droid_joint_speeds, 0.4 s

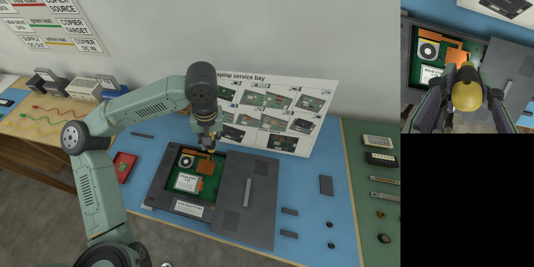R joints -42 110 63 106 62 108 91, 622 -115 1055, 1 0 -100, 27 -96 0, 31. Torso joints 618. Base. Camera 342 -226 1562, 50 25 -83, 28 -95 -12

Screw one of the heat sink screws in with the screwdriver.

[0.02, -0.05, -0.03, 0.00, 0.03, 0.03, 0.33, 1.00, 0.001, 0.000, 0.000, 0.000]
